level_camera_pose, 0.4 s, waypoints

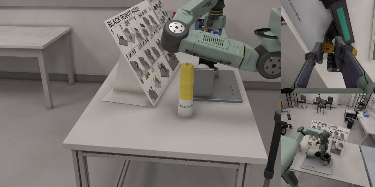R 329 432 1417, 0 100 0, -86 0 51, 28. Base. Camera 609, -1 43 90, 100 2 0
R582608604500600500414500551028 B500500500

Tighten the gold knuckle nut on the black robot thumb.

R583608604500600500406500533039
